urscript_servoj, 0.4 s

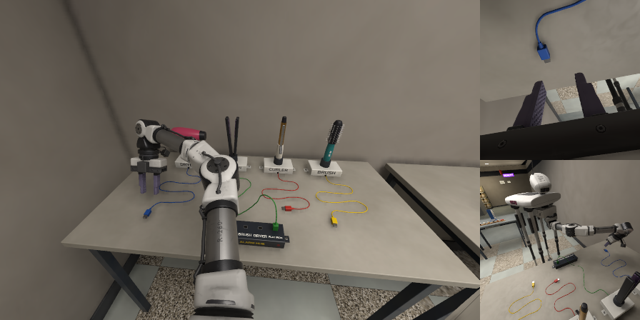R joints 25 101 -93 57 123 -104 -116, 816 92 110, -36 21 -91, -47 -88 -2, 40. Torso joints 521. Base. Camera 252 -34 552, 77 -32 -55, -39 -92 0
servoj([0.4390, 1.7554, -1.6196, 1.0030, 2.1488, -1.8198, -2.0245])
rq_move(163)
set_torso([0.521])
set_base([0.000, 0.000, 0.0000])

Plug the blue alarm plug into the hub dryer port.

servoj([0.3131, 1.6702, -1.6563, 0.8084, 2.1677, -1.8387, -2.0854])
